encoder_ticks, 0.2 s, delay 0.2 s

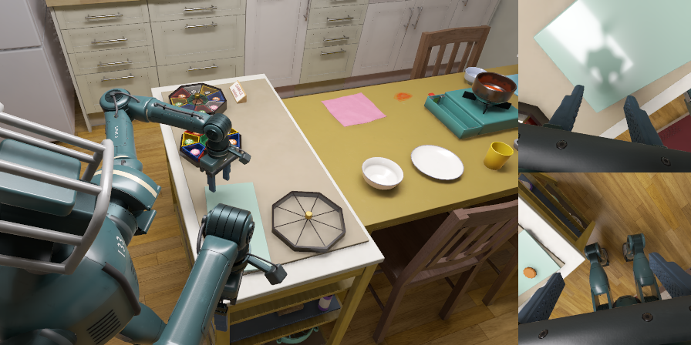R joints 125 11 -88 92 -55 98 -97, 352 21 254, 0 0 -100, 0 -100 0, 110. L joints 76 121 -69 130 101 -91 -16, 211 468 80, 0 0 -100, -44 -90 0, 53. Torso joints 259. Base. Camera 438 -337 937, -10 71 -70, 98 18 5
3470,2178,1052,3091,1420,3158,950,110,2909,3425,1259,3530,3195,1007,1871,53,259,0,0,2048

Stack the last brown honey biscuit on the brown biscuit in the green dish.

3470,2178,1052,3091,1420,3158,950,110,2881,3191,1321,3642,3181,982,2239,53,259,0,0,2048
